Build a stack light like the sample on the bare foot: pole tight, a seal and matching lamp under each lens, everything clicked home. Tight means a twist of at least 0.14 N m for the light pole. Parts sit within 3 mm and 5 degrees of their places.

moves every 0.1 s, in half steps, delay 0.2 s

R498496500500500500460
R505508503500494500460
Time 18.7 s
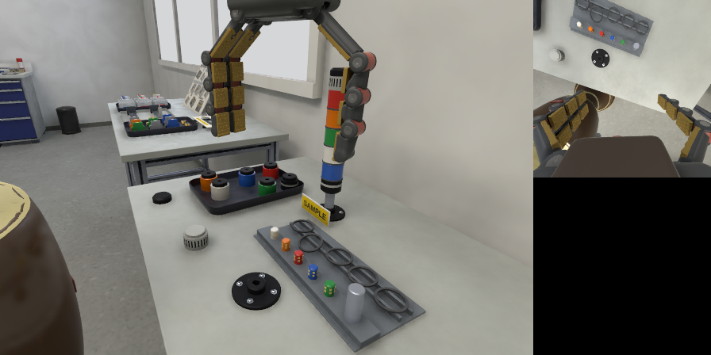C523 R503523325501600500578499437132e414399324

R516524507500486500460
R529544513500478500500
R542556519500470500500
R546566520500466500460
R546568520502464498460
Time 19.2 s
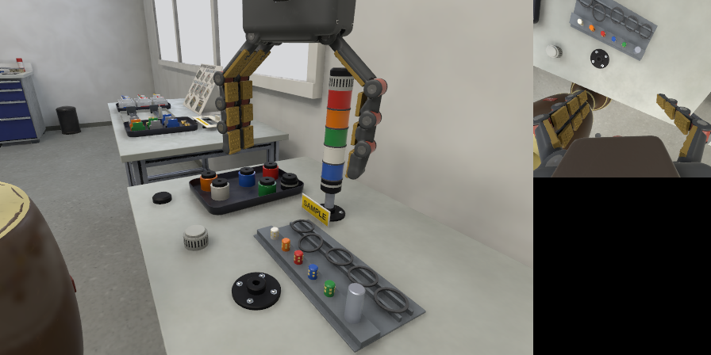C523 R508529327500600499584500446126e420401325

R546568520502464498460
R547566522502464498460
R549566522500464498460
R549568522500464498460
R549568522502464498500
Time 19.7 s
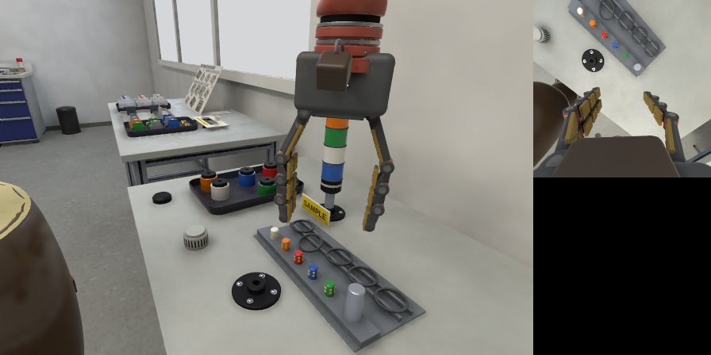C523 R522549333499600500598501478077e442413328

R549566522502464498500
R544566519502466498500
R537568516502470498500
R524564512502478498500
R511554506
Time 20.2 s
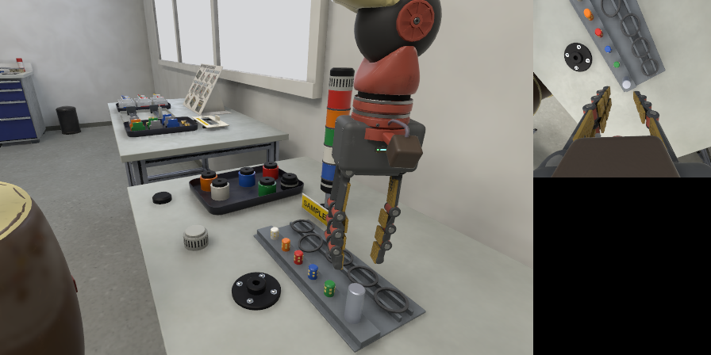C523 R533565338499600500600501506047e455424330

R502534502
hold
R498498498
hold
hold
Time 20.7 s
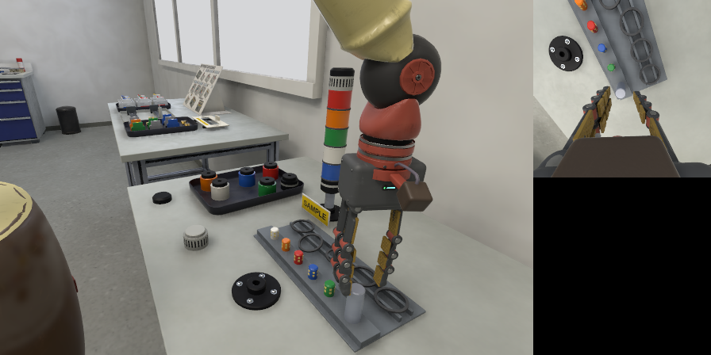C523 R536575339500600500599500513047e462432331

hold
hold
R496494501
R496492501
hold
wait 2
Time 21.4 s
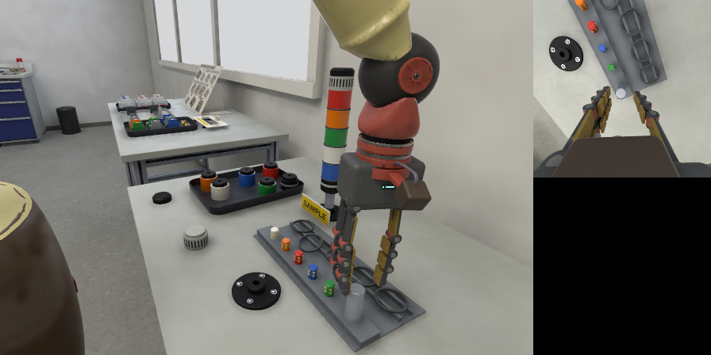C523 R536575339500600500599500513047e462431331

R494516499
R492536499
R492548499
R496538501
R496520499
R496504499500500498500
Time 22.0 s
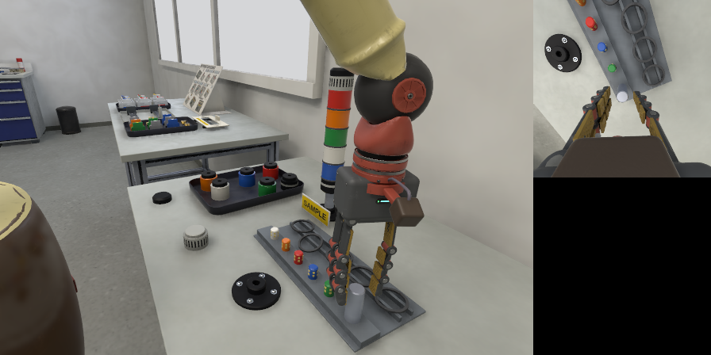C523 R535582339499600500599501513047e465436332

hold
R498496500500500500460
R500496500500500500460
R500496500500500500460
hold
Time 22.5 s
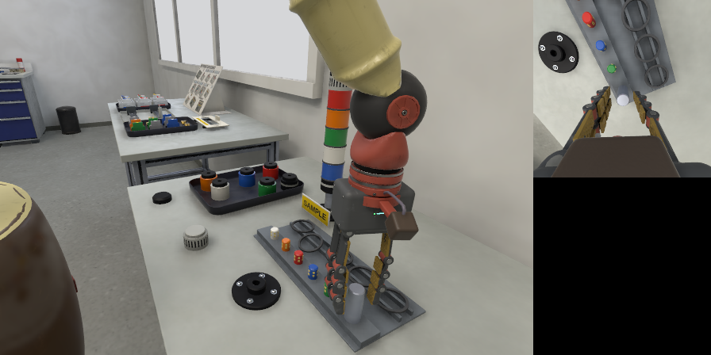C523 R535584339500600500599500513047e466437332

R496496501500500500460
hold
hold
hold
hold
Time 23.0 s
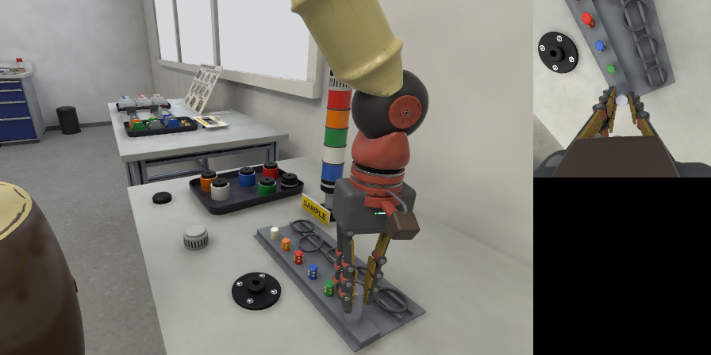C523 R535584339500600500599500513024e466437332

hold
R498492498
R496472501
R492450501500498498500
R481442507500492498500
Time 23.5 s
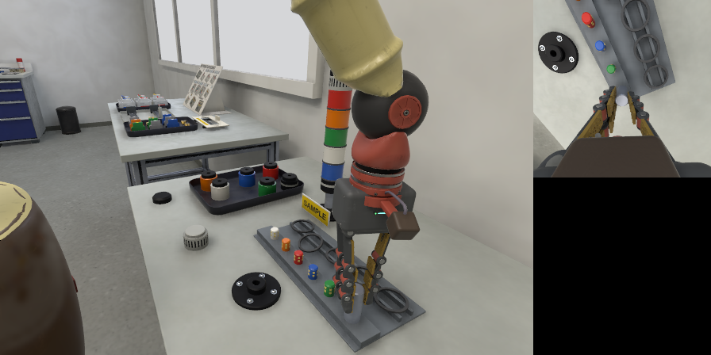C523 R535584339500600500599500513023e465436332

R466450514500482500500
R451468521500472502500
R440482527500464502500
R432492528500460500500
R430494531500460500500
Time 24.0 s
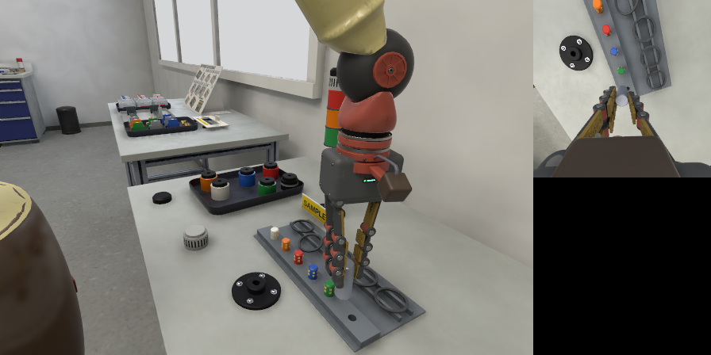C523 R529573342500600500597500524023e458428333

R428494531500460502500
R430494531500460502500
R430496531500458502500
R430496531502458500500
R432498528502460500500
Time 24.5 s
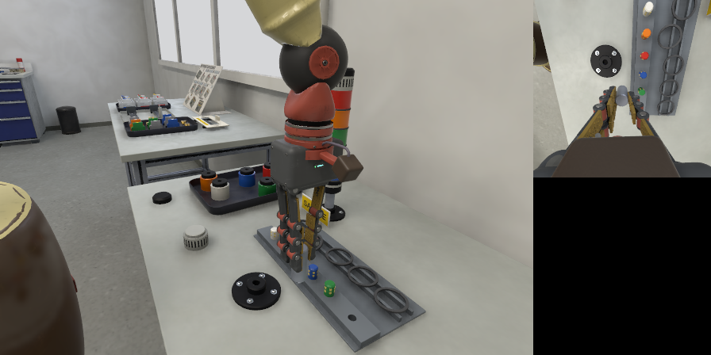C523 R511573350500600499581500558023e447421338

R438504525500462502500
R455520518500474502500
R476530512
R489526504502496500500
hold
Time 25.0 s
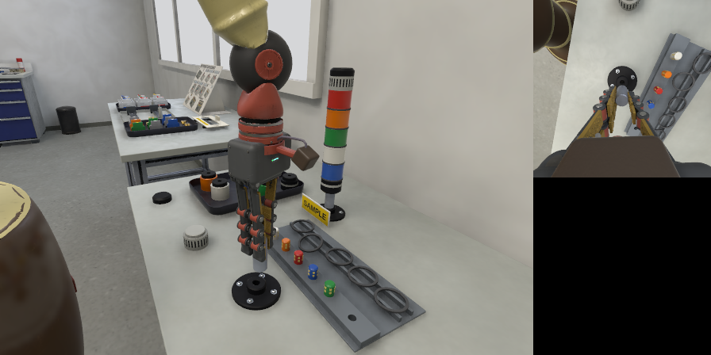C523 R497576356500600499560500580023e443420341

hold
hold
hold
R498506500
R498514500
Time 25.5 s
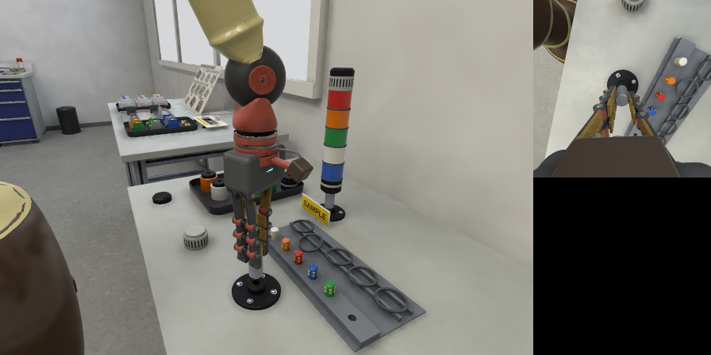C523 R496578357500600500560500580023e443420341

R498518500
R498514500500508500500
R498508500500546500500
R496500499498590500500
R497498496498614500500
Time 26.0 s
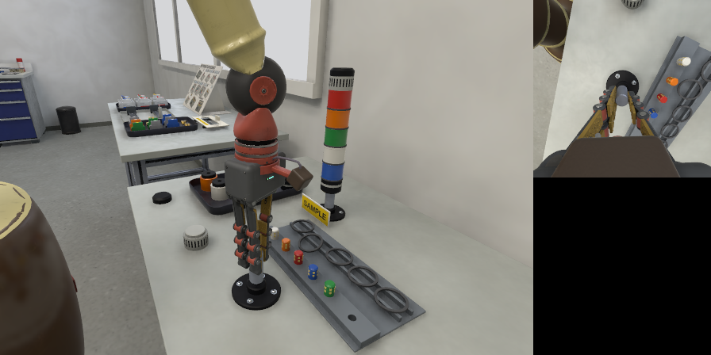C523 R496582357500600501561499579023e445422342

R498498498498618500500
R498498498498618500500
R498498498498620500500
R498498498498620500500
R498498498500618500500
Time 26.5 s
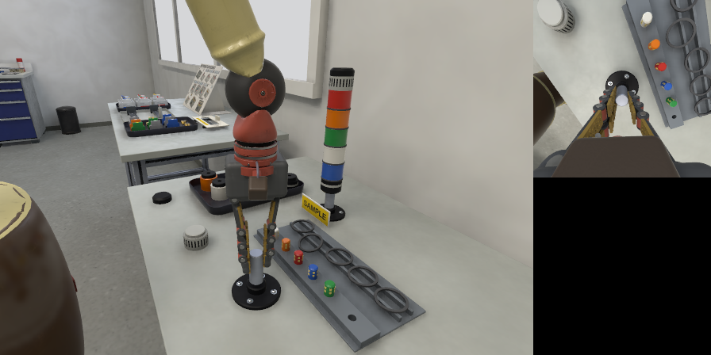C523 R496582357500600500600500492023e445423342

R498498498500618500500
R498498498500620500500
R500498498500620500500
R500498498500618500500
R500498498498618500500
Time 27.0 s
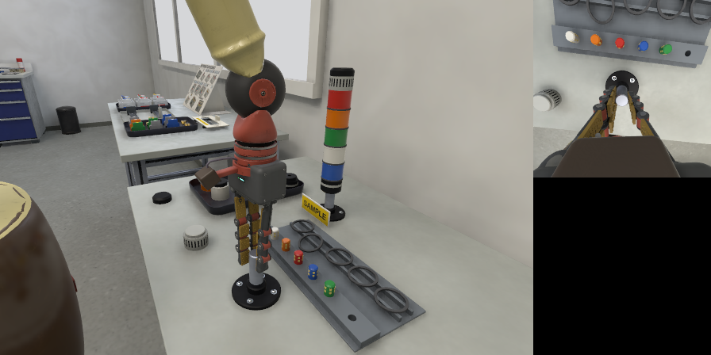C523 R496582357500600500544500410023e445423342

R500498498498620500500
R499498496498620500500
R499498496500618500500
R499496496498618500500
R499496496498620500500
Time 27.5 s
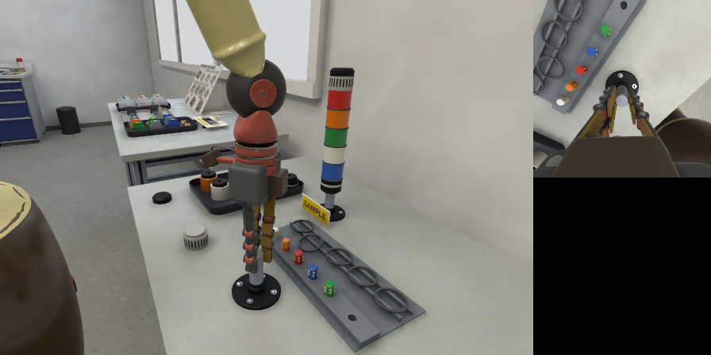C523 R496582357500600501446500416023e446423342

R499496496498620500500
R499496496498618500500
R499496496498618500500
R499496496498620500500
R499496496498620500500
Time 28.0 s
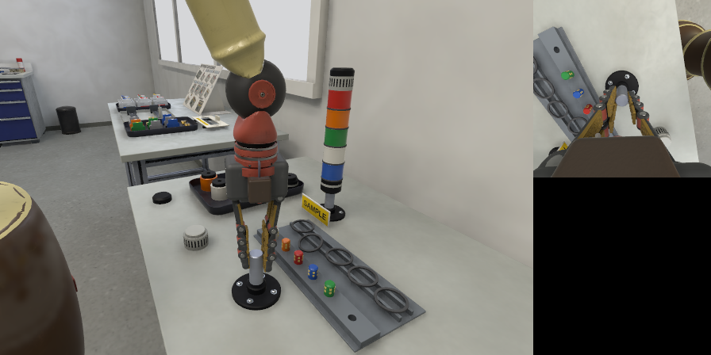C523 R496582357500600501400500502023e445423342

R499496496498612500500
R497496496498574502500
hold
hold
R497496496498500500500
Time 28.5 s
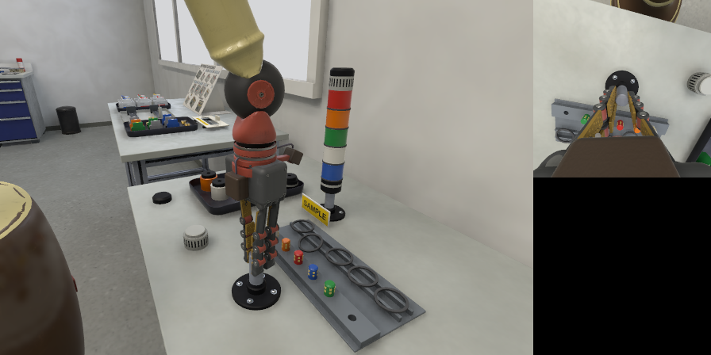C523 R496582357500600501435500576023e445423342

hold
hold
hold
R497496496498498500511
hold
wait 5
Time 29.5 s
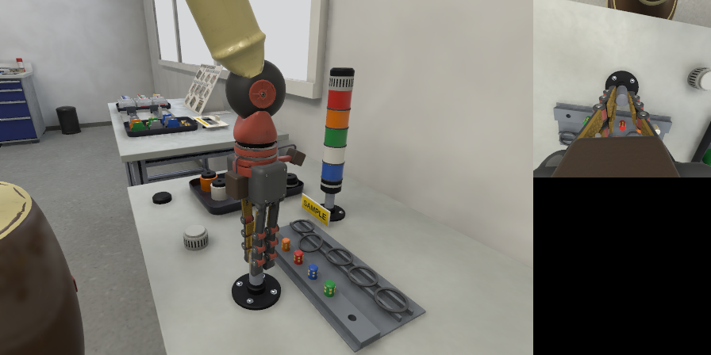C523 R496582357500600500436500577025e446423342

hold
R498496500500476500500
R498496498502436500500
R498496498502402500500
R498498498500388500500
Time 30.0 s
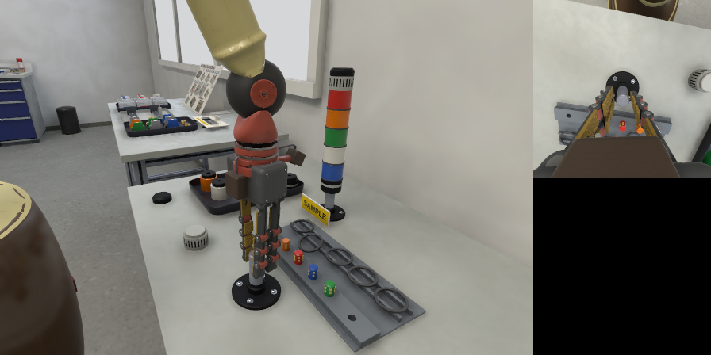C523 R496582357500600500428500569034e446423342

R498498500500386500500
R498498500500388500500
R498496500502388500500
R498496498502388500500
R496496499502386500500
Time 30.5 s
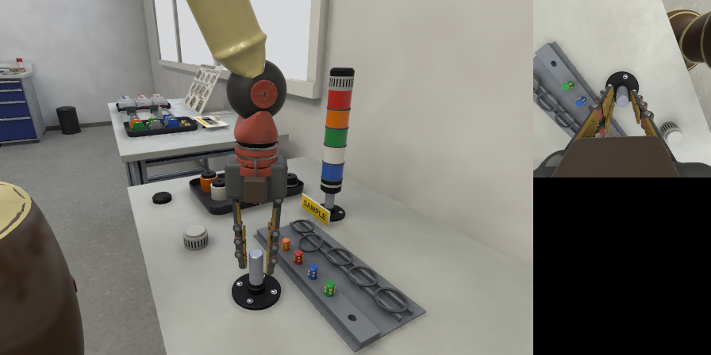C523 R496582357500600500402500481034e446423342

R496496499500386500500
R498496500500388500500
R498496500500388500500
R498498500500388500500
R498496498500386500500
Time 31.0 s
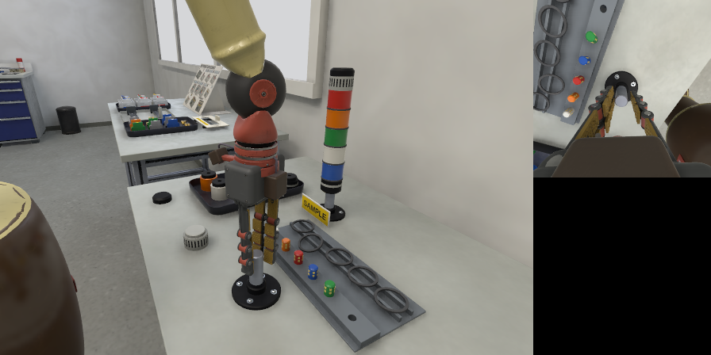C523 R496582357500600500461500408034e445423342

R498496498502388500500
R498496500502388500500
R498498500500388500500
R498498500500386500500
R498496498500386500500
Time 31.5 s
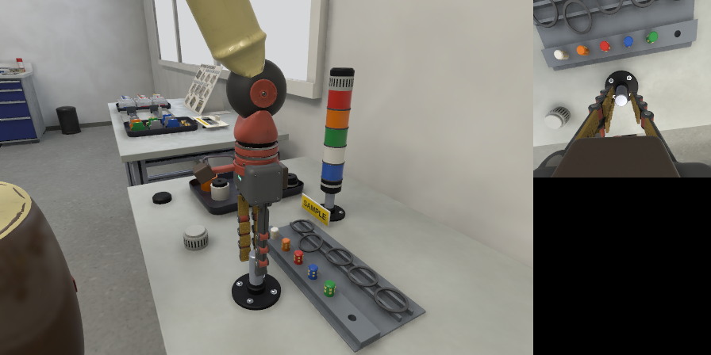C523 R496582357500600500554500416034e445423342

R498496498502388500500
R498496498502388500500
R496498501500388500500
R498496500500386500500
R498496500500386500500
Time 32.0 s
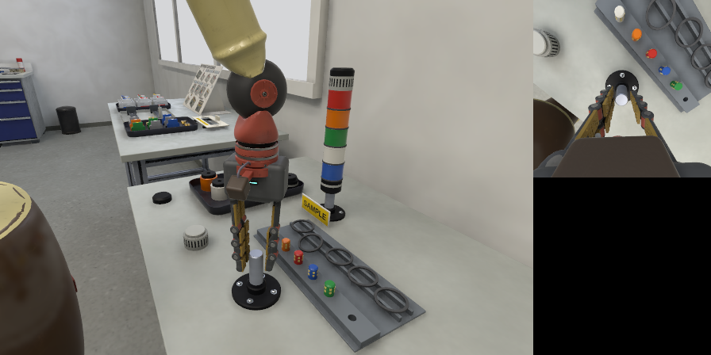C523 R496582357500600500599500488034e445423342

R498496500502388500500
R498498500502388500500
R498496498502388500500
R498496498502386500500
R496496501500410500500
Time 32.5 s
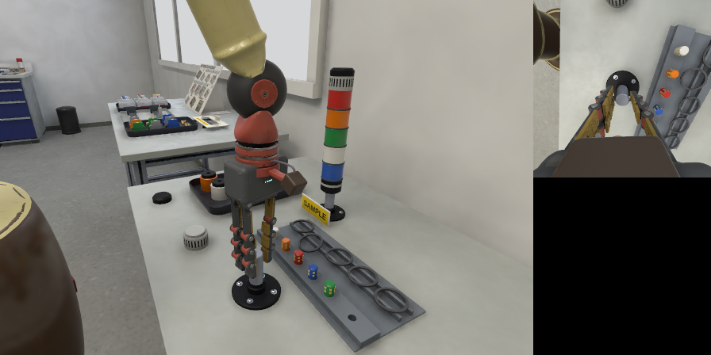C523 R496582357500600500565500576034e445423342

R496498501500452498500
hold
R498496498
R498496498500500500466
hold
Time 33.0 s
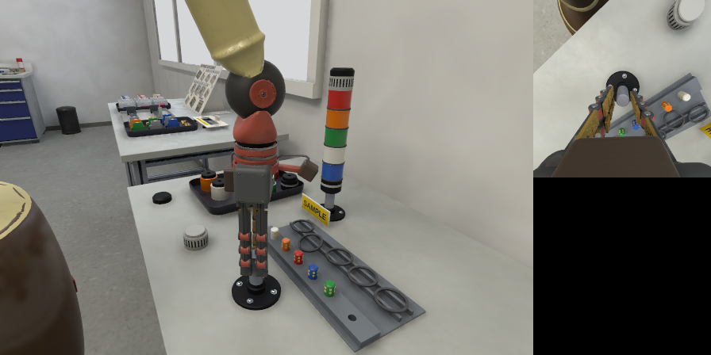C523 R496582357500600500510500600034e445423342

hold
hold
R498496500
hold
hold
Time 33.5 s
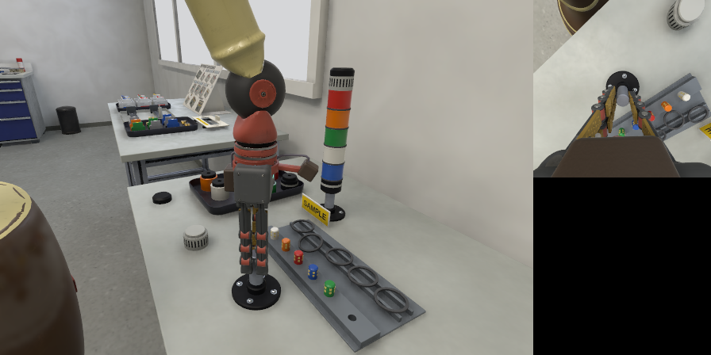C523 R496582357500600500510500600024e445423342

hold
R497496496500524500500
R497496496500566500500
R497496496500600500500
R497496496498612500500
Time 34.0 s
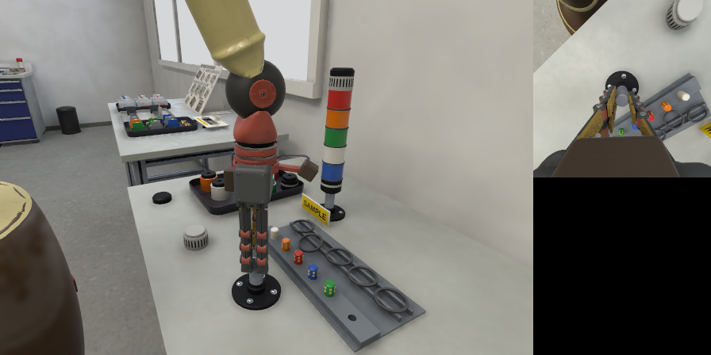C523 R496582357500600500514500599023e445423342

R497496496498614500500
R497496496498614500500
R497496496498614500500
R497496496498614500500
R497496496498614500500
